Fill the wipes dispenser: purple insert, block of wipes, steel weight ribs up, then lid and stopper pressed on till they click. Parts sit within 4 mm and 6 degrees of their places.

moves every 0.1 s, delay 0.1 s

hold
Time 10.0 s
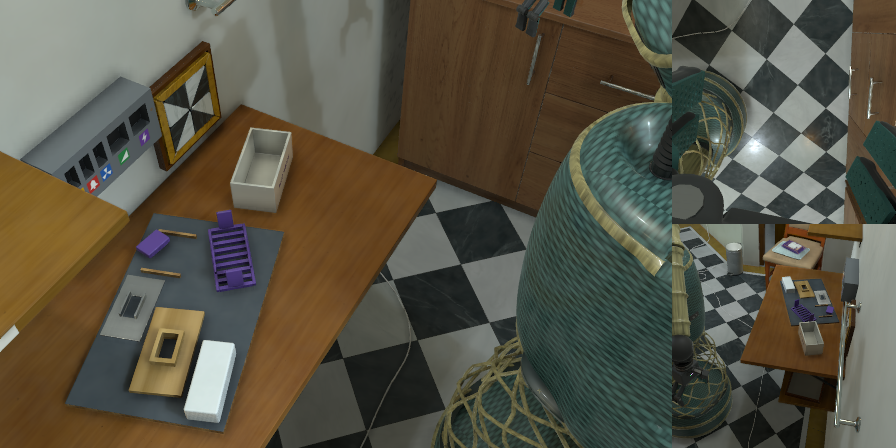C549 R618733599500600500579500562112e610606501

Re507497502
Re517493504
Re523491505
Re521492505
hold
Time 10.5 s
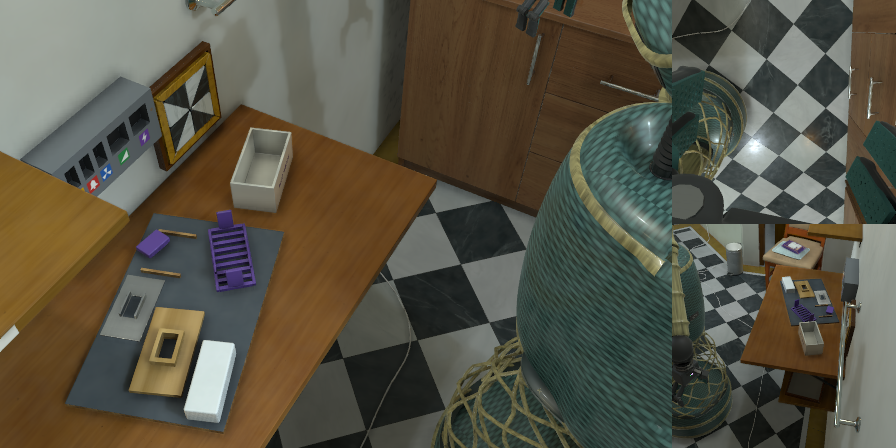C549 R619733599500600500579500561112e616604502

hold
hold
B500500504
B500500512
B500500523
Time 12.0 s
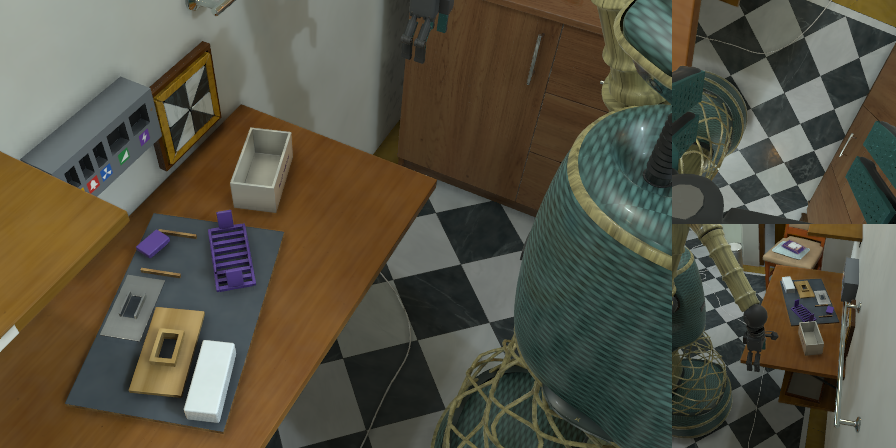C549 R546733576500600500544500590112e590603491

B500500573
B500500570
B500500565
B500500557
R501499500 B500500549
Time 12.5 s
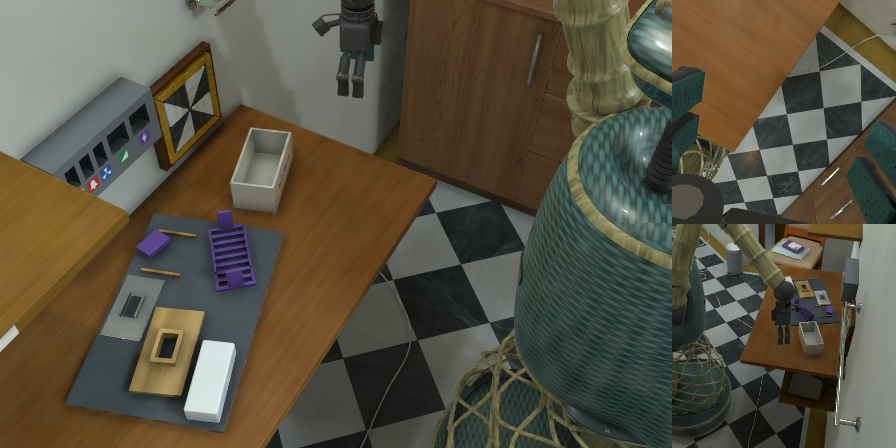C549 R510733547500600500519500598112e575603477

B500500539
R501500501 B500500529
B500500518
R501500501 B500500508
hold
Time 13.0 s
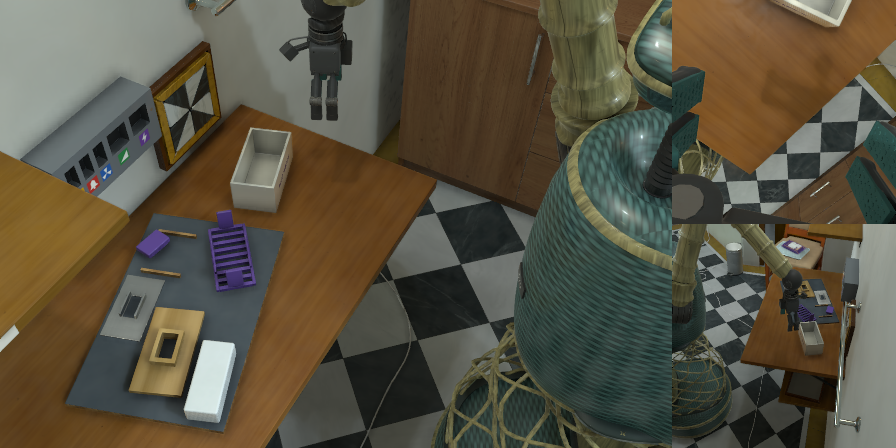C549 R498733533500600500507500600112e570603469

hold
hold
hold
Re502499504
Re506496511
Re508494517
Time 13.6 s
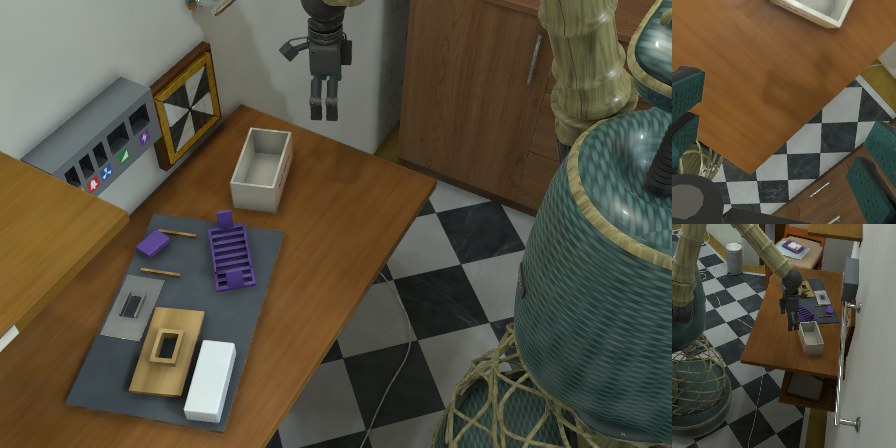C549 R498733533500600500507500600112e570603470

Re509494519
R499500498500501500460e507496513
R497501495500502500460
R494503489500505500460
R490505482500508500460
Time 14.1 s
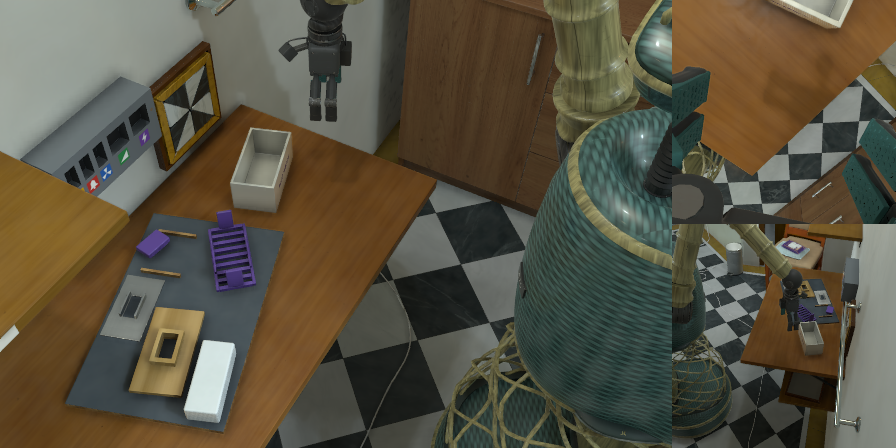C549 R497733532500600500508500600099e573601476

R488506475500512500477
R486506468500515500500
R485507463500516500500e491510469
R485506461500517500500e497506480
R485506462500517500500e500502490
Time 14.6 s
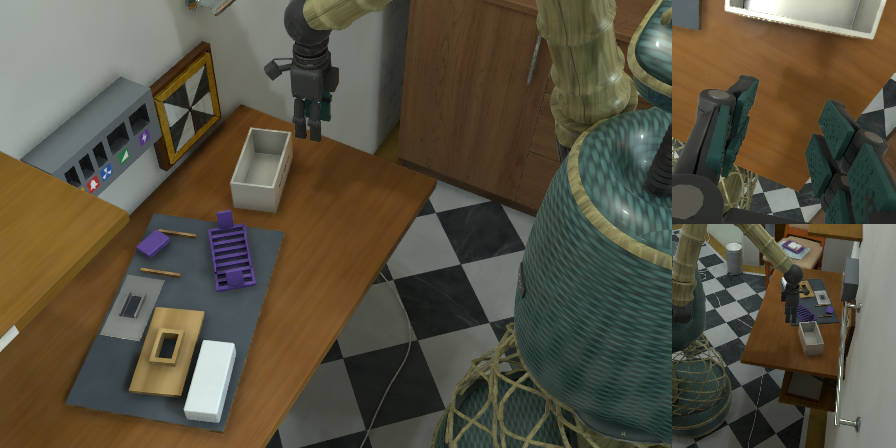C549 R491737517500600500532500595051e568605462

R485506462500517501500e500501495
R484507462499518501500e498501497
R482508463499517500500e494503498
R480510464499517500500e491504502
R478512466500517500500e488504507
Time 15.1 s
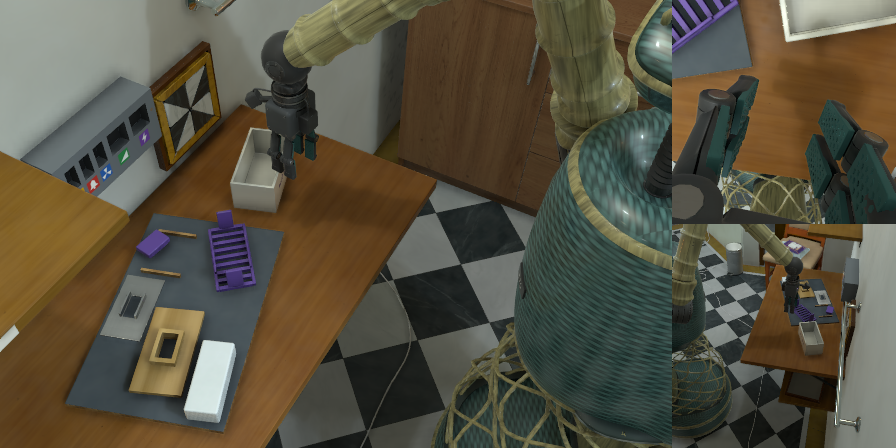C549 R482740496500600500561500579051e566607457

R477513468500517500500e484505511
R475515469499518501500e481506513
R474517469499518501500e478509512
R473517469500517501500e476511511
R474516469500517500500e475512509
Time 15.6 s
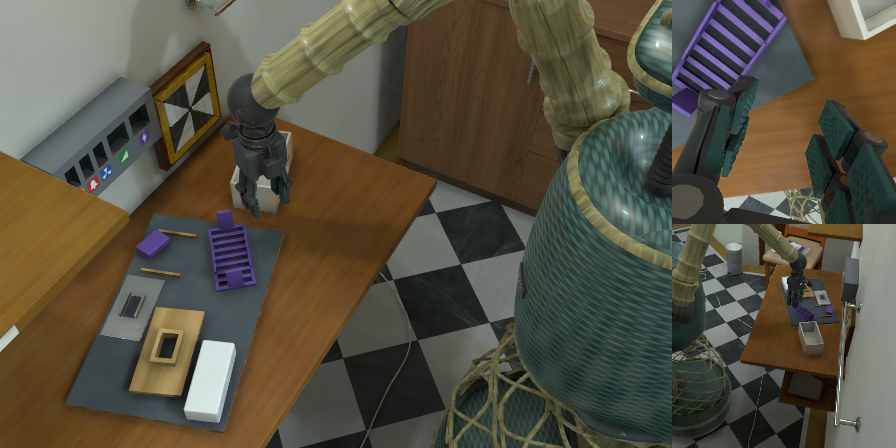C549 R468748478500600500584499554051e556611461

R474515469499517500500e476514504
R478514472499515501500e480513501
R483511476500513501500e484511500
R488507481500510501500e489507501
R492504488499506501500e493505502
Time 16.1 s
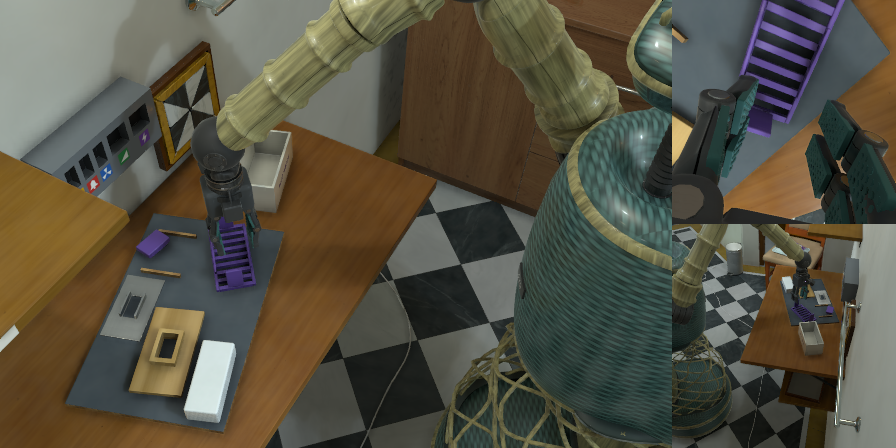C549 R455756462501600501596499527051e544618462

R496502494499503500500e496502503
Re498500502
hold
hold
hold
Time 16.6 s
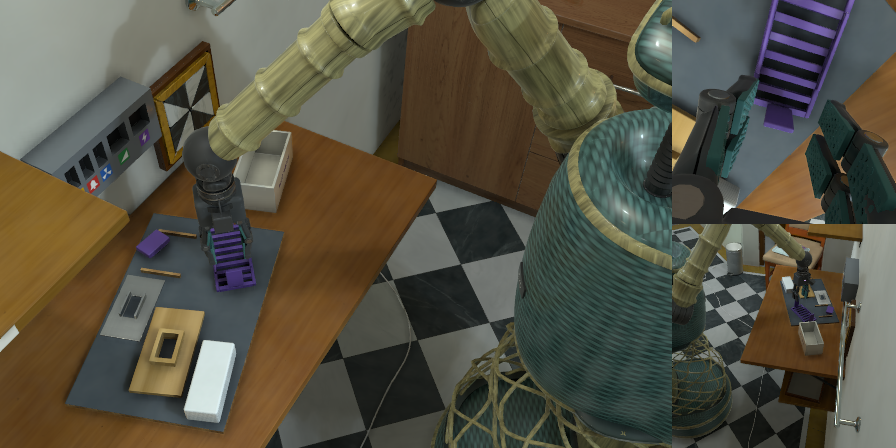C549 R453757459500600500598500521051e542619463

R501504500
R501508500
R501513499500501501500
R501517499500501501492
R501518500
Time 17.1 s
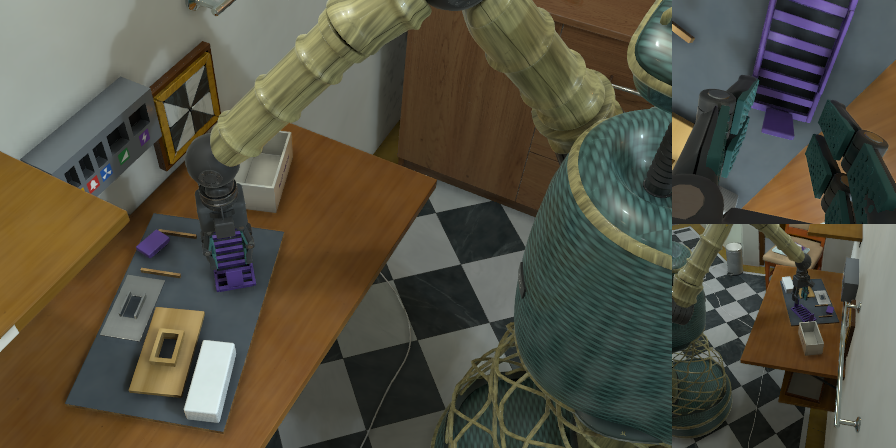C549 R453762459500600500598500520051e540621462

R501516500
R501513500
R500510500
R500505500
hold
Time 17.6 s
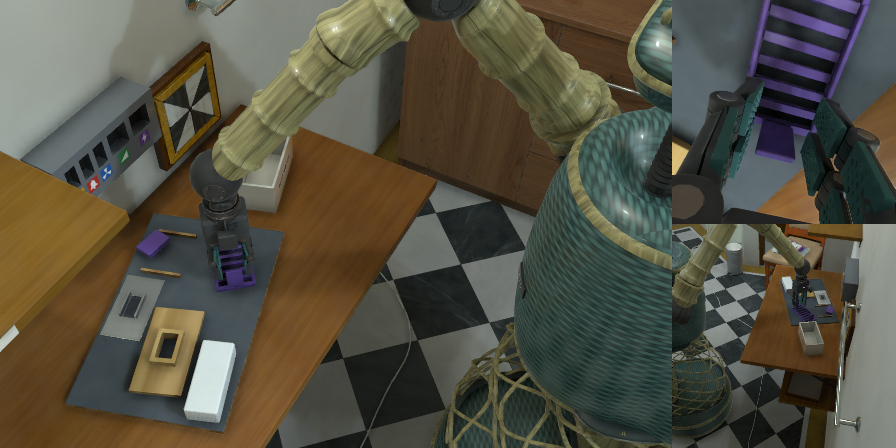C549 R454769459500600500598500520043e536624462

R501499500500500500482
hold
R500500500
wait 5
R500500499
hold
hold
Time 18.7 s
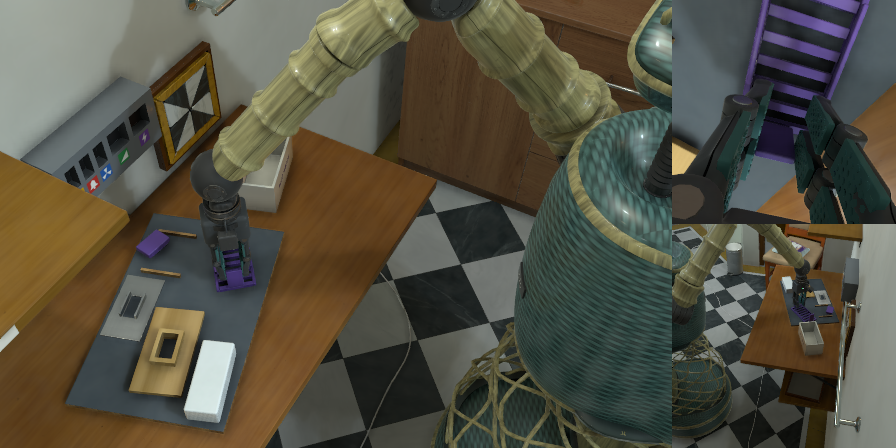C549 R454769459500600500598500520029e536624462

hold
R500494499
R500486499
R500473504501501500500
R501463511500503500500
R503460522500506500500e521482514
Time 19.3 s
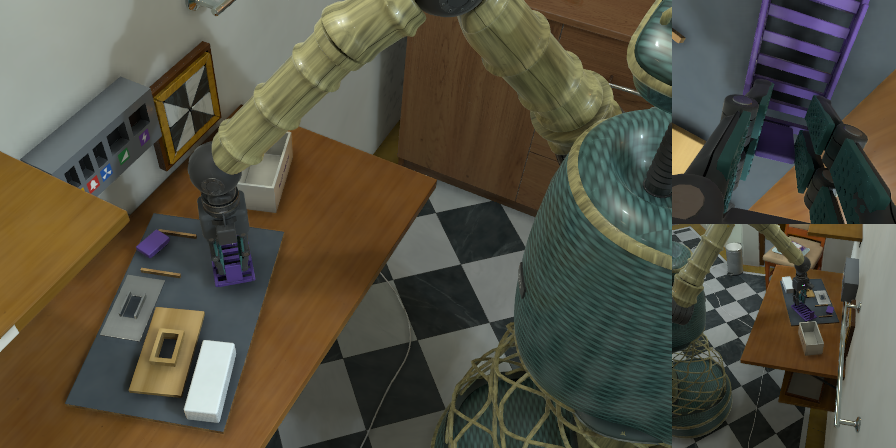C549 R454763459499600500598500520029e540621461

R505463533500508499500
R506472542500509499500
R506481547500510500500
R507490550501510500500
R507496551501509500500
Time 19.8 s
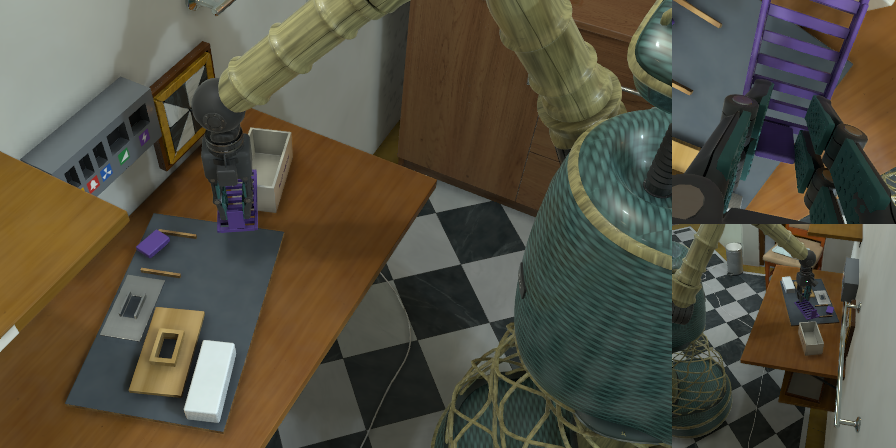C549 R456746478500600499600500505029e549613471

R508501552501509500500
R508504551501510500500
R507505545500509500500
R505506538500507500500
R504506526501505500500e496502514
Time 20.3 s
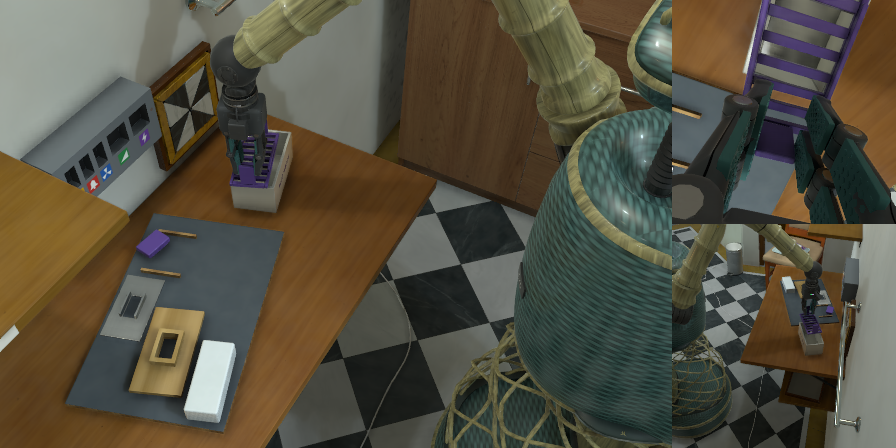C549 R460746506500600499599500487029e550612483

R502504515e497502507
R501501506501501500500e498501501
R501500501
hold
hold
